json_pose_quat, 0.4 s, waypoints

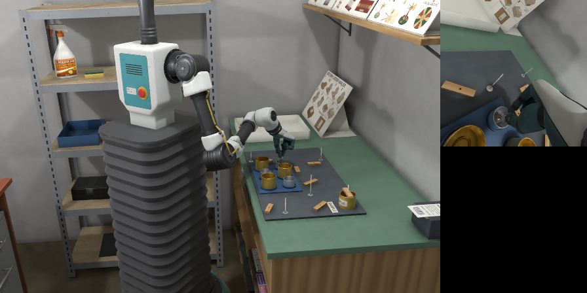R 394 -346 86, 0 0 -100, 94 -33 0, 0, tips 15 37 125, 16 52 125, 7 44 72, -10 40 65, -21 39 58. Base. Camera -1217 -1194 850, 75 55 -37, 58 -81 -3
{"arm": {"position": [0.394, -0.346, 0.086], "rotation": [0.002, -0.817, -0.577, 0.000], "gripper": 0.000, "thumb": [0.015, 0.037, 0.125], "index": [0.016, 0.052, 0.125], "middle": [0.007, 0.044, 0.072], "ring": [-0.010, 0.040, 0.065], "little": [-0.021, 0.039, 0.058]}, "base": [0.000, 0.000, 0.000]}

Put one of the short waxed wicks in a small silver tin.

{"arm": {"position": [0.394, -0.346, 0.082], "thumb": [0.015, 0.038, 0.124], "index": [0.016, 0.051, 0.125]}}
